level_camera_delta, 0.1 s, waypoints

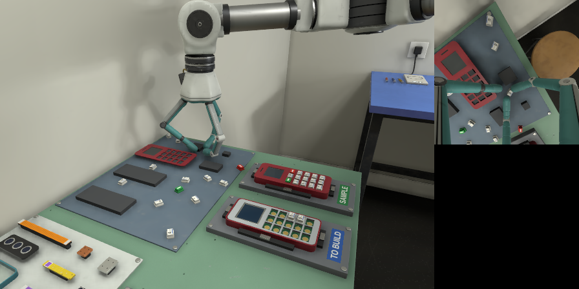R -35 317 590, 0 100 0, 100 0 2, 20, tips 0 -16 168, 14 8 167, -14 8 167. Base. Camera 1105, 0 43 90, 100 1 0

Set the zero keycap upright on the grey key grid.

R501502500500501500491t500504500i496497500m504498500 B500499500
